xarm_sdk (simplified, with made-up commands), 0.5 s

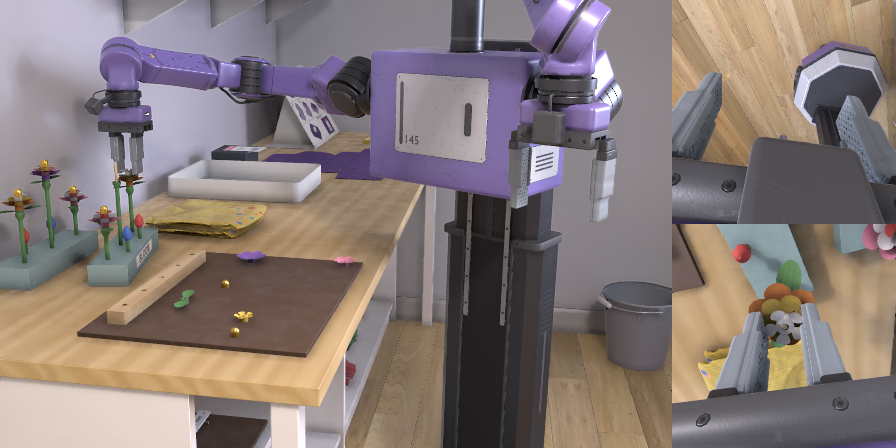R 430 -541 175, 0 0 -100, 46 -89 0, 28. L 455 402 254, 0 0 -100, 0 -100 0, 94. Base. Camera 1353 845 484, -72 -64 -26, -67 74 0
right.set_servo_cartesian([430.0, -540.8, 174.6, -179.9, 0.2, 27.6])
right.set_gripper_position(255)
left.set_servo_cartesian([455.2, 401.6, 254.1, -180.0, 0.0, 0.0])
left.set_gripper_position(850)
base.move(0.0, 0.0, 0.0)

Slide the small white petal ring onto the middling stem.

right.set_servo_cartesian([430.1, -540.9, 170.4, -180.0, 0.1, 27.6])
right.set_gripper_position(390)
left.set_servo_cartesian([455.3, 401.5, 254.1, -180.0, 0.0, 0.0])
